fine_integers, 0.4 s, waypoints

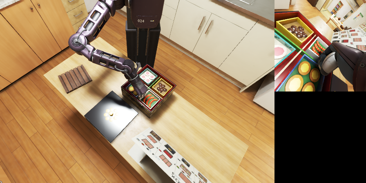R 462 -26 109, 0 0 -100, 70 72 0, 0, tips 18 37 67, 15 39 104, 5 37 63, -9 34 56, -19 33 50. Base. Camera 851 -73 879, -46 2 -89, 2 100 2
46245,-2617,10852,-11798,-29090,22,0,1758,3695,6745,1458,3946,10413,527,3683,6283,-862,3396,5589,-1867,3255,5034,0,0,0

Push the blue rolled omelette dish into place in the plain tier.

45983,-2841,10513,-11812,-29090,14,0,1786,3697,6782,1451,4287,10523,517,3615,6266,-863,3383,5610,-1863,3255,5026,-18,4,-3
